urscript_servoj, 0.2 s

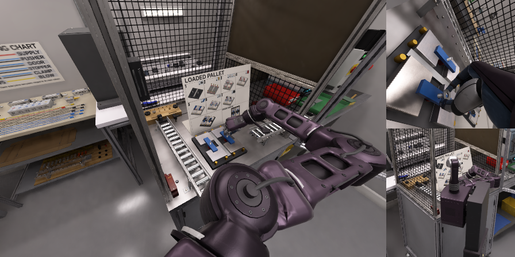R joints 99 137 -102 98 123 -64 -99, 162 -542 68, 27 -22 -94, 73 68 5, 8, tips 13 24 104, 13 52 105, 6 37 56, -8 35 50, -18 34 45. Torso joints 689. Base. Head -60 43. Camera 90 -76 516, 36 -63 -68, -87 -50 0
servoj([1.7258, 2.3919, -1.7821, 1.7068, 2.1552, -1.1220, -1.7269])
rq_move(230)
set_thumb([0.013, 0.024, 0.104])
set_index([0.013, 0.052, 0.105])
set_middle([0.006, 0.037, 0.056])
set_ring([-0.008, 0.035, 0.050])
set_little([-0.018, 0.034, 0.045])
set_torso([0.689])
set_base([0.000, 0.000, 0.0000])
set_head([-1.0504, 0.7506])

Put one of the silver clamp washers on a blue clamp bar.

servoj([1.7282, 2.3918, -1.7871, 1.7070, 2.1537, -1.1190, -1.7284])
rq_move(255)
set_thumb([0.013, 0.030, 0.103])
set_index([0.014, 0.045, 0.103])
set_middle([0.006, 0.037, 0.057])
set_base([0.000, 0.000, -0.0002])
